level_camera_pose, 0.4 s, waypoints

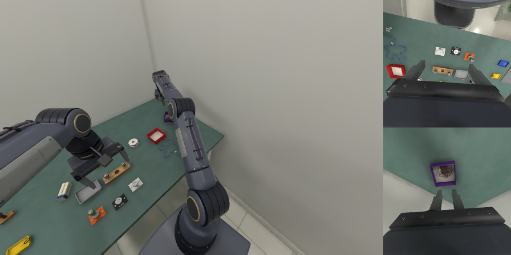R -175 510 760, -1 96 29, -100 0 -3, 24. L -280 416 210, 0 100 0, -61 0 -79, 110. Camera 658, 0 70 71, 100 0 0
R456628440499596529400500497024 L430604302500600500439500421110

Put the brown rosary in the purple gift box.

done
